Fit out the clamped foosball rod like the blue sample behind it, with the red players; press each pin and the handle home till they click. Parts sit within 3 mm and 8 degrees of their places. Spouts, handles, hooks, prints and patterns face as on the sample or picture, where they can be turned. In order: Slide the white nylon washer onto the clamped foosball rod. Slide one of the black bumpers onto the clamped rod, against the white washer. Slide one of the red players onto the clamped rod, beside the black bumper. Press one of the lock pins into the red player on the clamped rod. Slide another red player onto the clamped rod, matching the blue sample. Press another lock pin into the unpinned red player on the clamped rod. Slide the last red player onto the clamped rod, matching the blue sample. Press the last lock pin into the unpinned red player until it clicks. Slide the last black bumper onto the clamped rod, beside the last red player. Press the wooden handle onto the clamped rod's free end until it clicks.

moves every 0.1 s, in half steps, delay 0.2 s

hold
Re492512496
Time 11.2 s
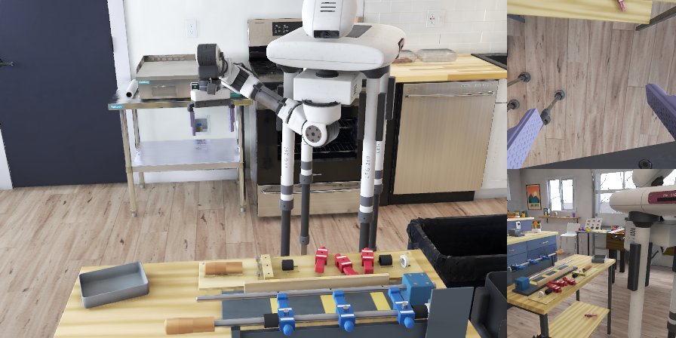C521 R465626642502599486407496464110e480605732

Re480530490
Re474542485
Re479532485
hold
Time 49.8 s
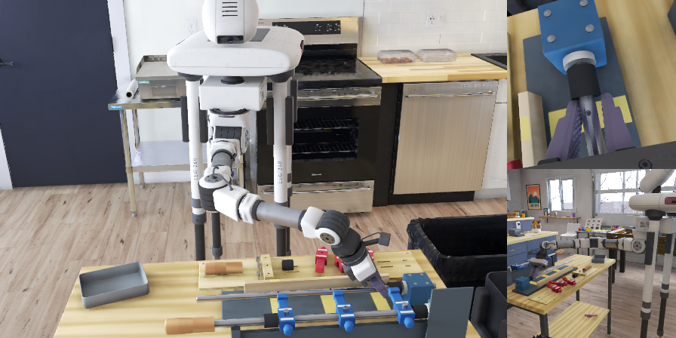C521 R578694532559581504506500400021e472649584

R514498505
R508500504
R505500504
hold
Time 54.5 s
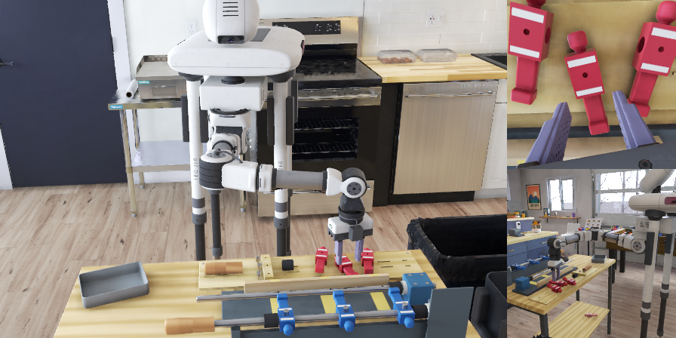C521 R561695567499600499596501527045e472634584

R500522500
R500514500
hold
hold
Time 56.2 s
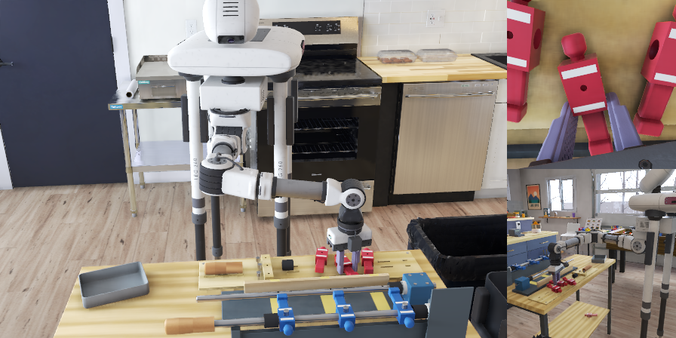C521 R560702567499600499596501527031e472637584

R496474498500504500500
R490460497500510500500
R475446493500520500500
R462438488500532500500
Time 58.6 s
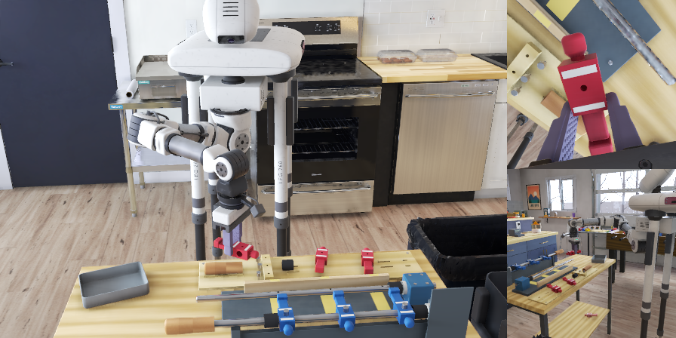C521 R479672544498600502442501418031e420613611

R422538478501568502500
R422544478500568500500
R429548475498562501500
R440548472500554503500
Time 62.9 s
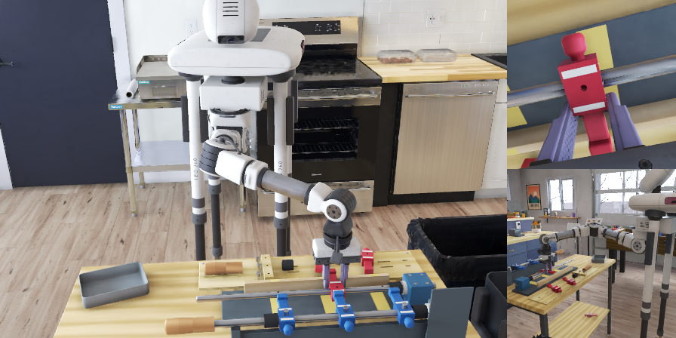C521 R550693537500600504400500492031e473625585

R580500503
R566500501496500498500
R547500500494500499500
R532500499494500499500
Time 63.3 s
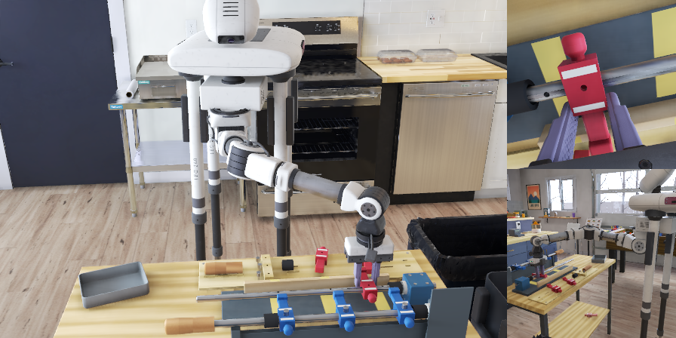C521 R570693539500600503400500492031e495628586

R519500499
R509500498497500500500
R503500498497500500500
hold
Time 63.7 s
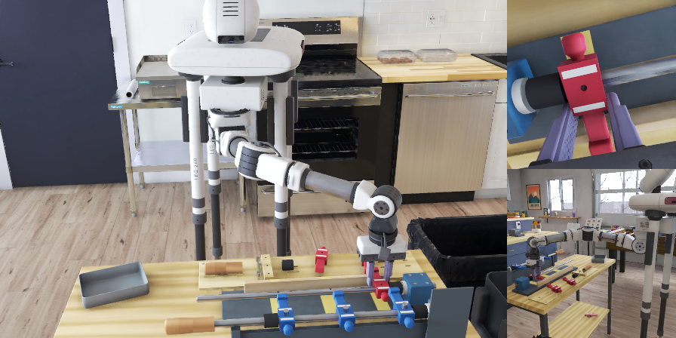C521 R575693539500600501400500492031e499628587

hold
hold
hold
R498500497500500500513
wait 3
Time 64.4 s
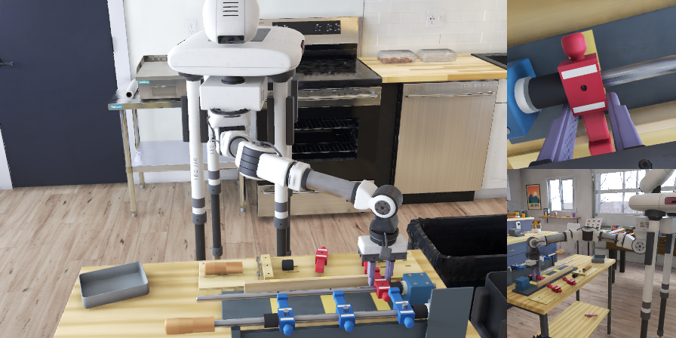C521 R576693539500600500400500492033e499628587

R498496501
R498488501
R497480500
R497472500
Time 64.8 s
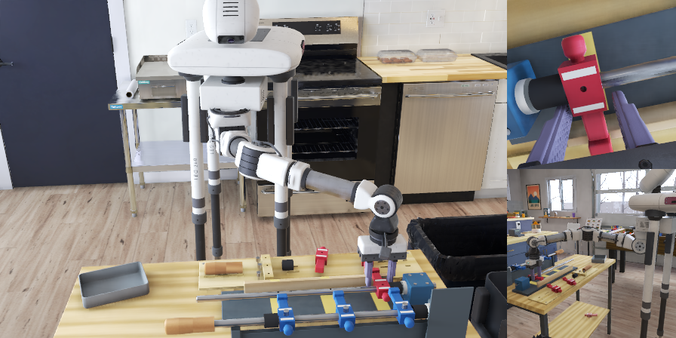C521 R576692539500600500400500492044e499628587

R490468503496502501500
R475468506490502500500
R454476509484504502500
R438488513478506501500
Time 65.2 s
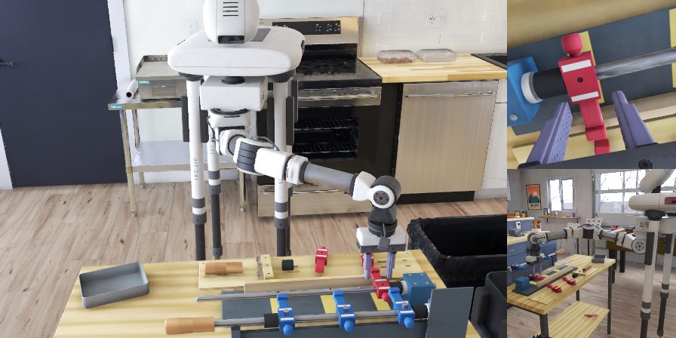C521 R573686539500600496400500493044e495623587

R421498518474508502500
R408504523470508503500e391462511
R402506525468508501500e387486511
R400506526468508501500e387510511
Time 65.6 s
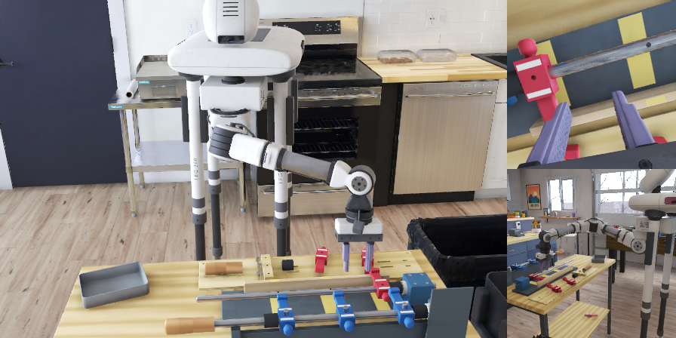C521 R559684542498598480400498498044e480615588

R400506526467510502500e397514516
R402506525465510503500e409500525
R402504525466510505500e410508526
R400502526468510504500e415508530
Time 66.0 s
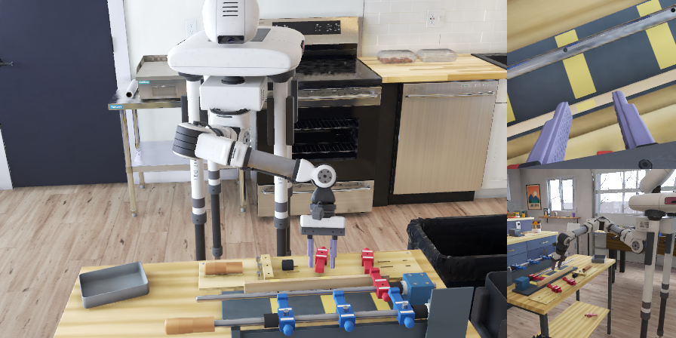C521 R537686547495590456400498506044e456614591

R402504525467508502500
R402504525467508502500e427508539
R412502522470508503500e431528534
R426502517475508503500e449522528
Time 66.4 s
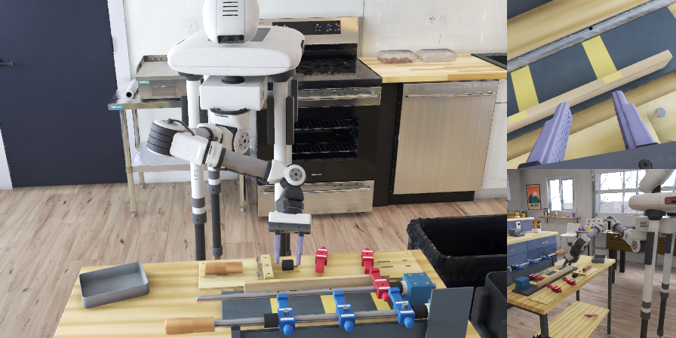C521 R516686553491575435401499513044e437615598

R443502514481506501500
R463502510487504502500
R479500505491502502500
R491500502
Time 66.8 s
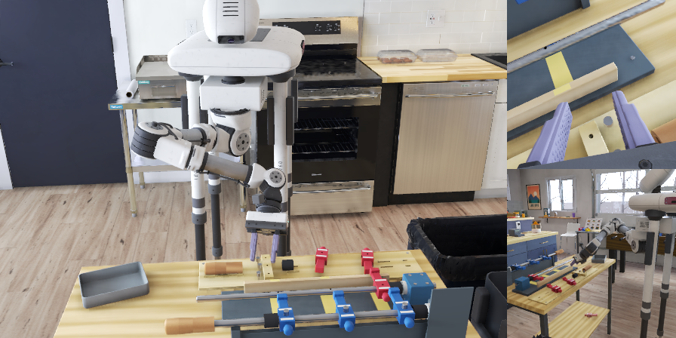C521 R501686556486563423402500518044e425618605

hold
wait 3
R500502500500500500482
R500506500
R500510500
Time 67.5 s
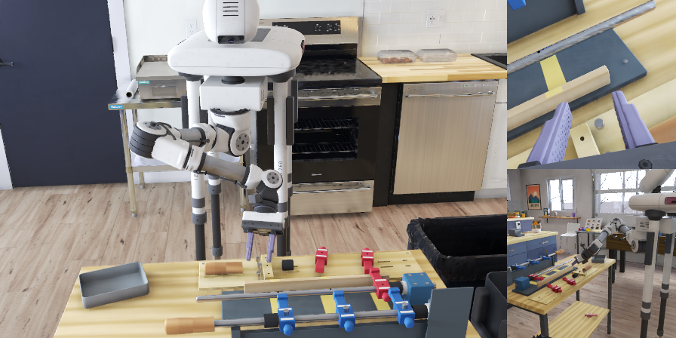C521 R499686557486561422402500518044e423618606

R499514498
R500518500
R500522500
R500522500
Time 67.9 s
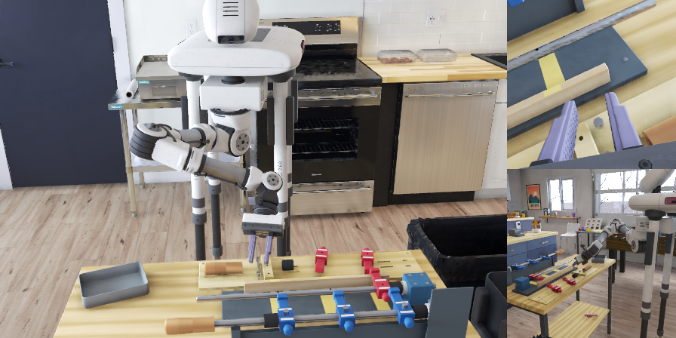C521 R499688557486560422402500518026e423620605

R500524500
R500522500
R500520500501502502500
R500514500e507502492
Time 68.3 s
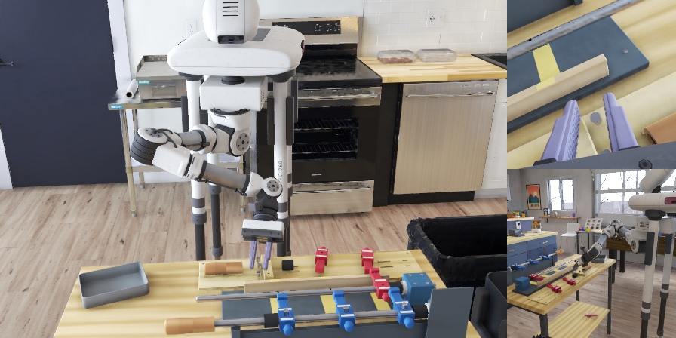C521 R499693557486560422402500518026e424623604

R500508500500500500500
R500504500
hold
hold
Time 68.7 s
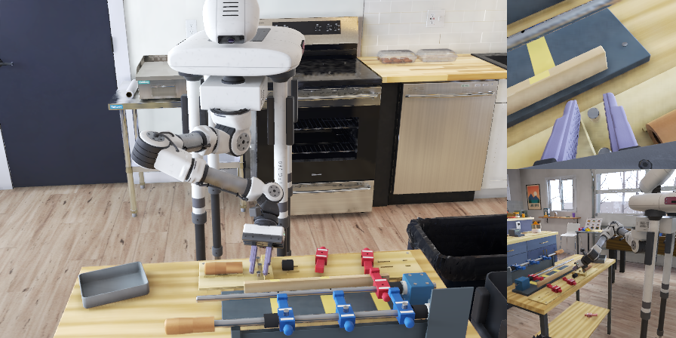C521 R499696557485561422402500519026e425625602

hold
hold
R500500500500500500481
R500500503
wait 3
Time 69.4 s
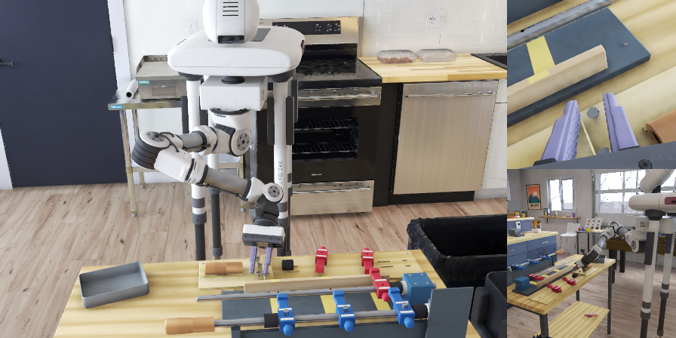C521 R499697557485561422402500519026e425625602

hold
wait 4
R500496500
R500490500
R500484500
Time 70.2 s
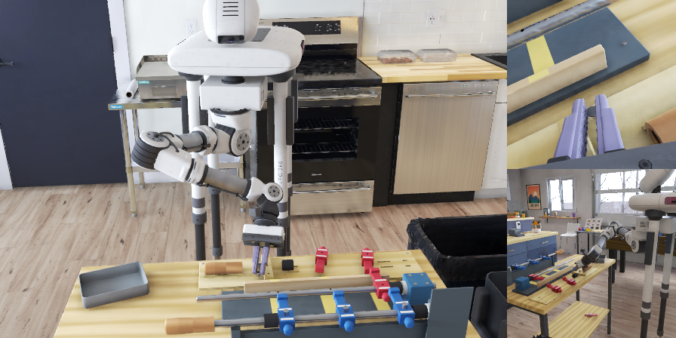C521 R499697557485561422402500519010e425625603

R500480500
R502472499
R505468496
R518466491500504500500
